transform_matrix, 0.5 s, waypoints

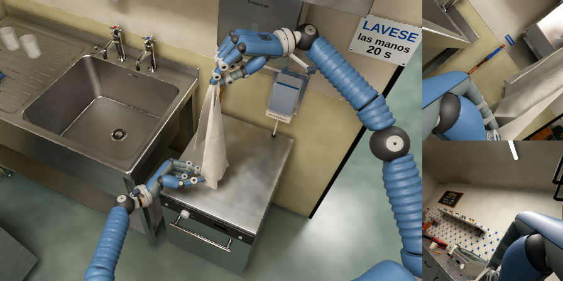R 749 123 609, -3 77 -64, 5 64 76, 0, tips 26 63 196, 31 86 198, 11 72 101, -19 69 90. L 707 198 144, -37 -92 -10, -93 37 0, 0, tips 27 -63 196, 30 -87 198, 11 -72 101, -19 -69 90. Camera 28 428 1335, 56 -23 -80, -35 -94 2
right matrix: -0.998 0.052 -0.026 0.749 0.013 0.642 0.766 0.123 0.057 0.765 -0.642 0.609; gripper: 0.000; thumb: 0.026 0.063 0.196; index: 0.031 0.086 0.198; middle: 0.011 0.072 0.101; ring: -0.019 0.069 0.090
left matrix: -0.032 -0.927 -0.373 0.707 -0.090 0.374 -0.923 0.198 0.995 0.005 -0.096 0.144; gripper: 0.000; thumb: 0.027 -0.063 0.196; index: 0.030 -0.087 0.198; middle: 0.011 -0.072 0.101; ring: -0.019 -0.069 0.090

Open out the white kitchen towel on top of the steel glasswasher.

right matrix: -0.903 0.282 0.325 0.806 0.430 0.562 0.706 0.102 0.016 0.778 -0.629 0.578; thumb: 0.029 0.079 0.190; index: 0.033 0.071 0.192
left matrix: -0.219 -0.974 0.051 0.674 -0.424 0.048 -0.904 0.262 0.879 -0.220 -0.424 0.254; thumb: 0.028 -0.077 0.191; index: 0.032 -0.073 0.193; ring: -0.019 -0.068 0.090
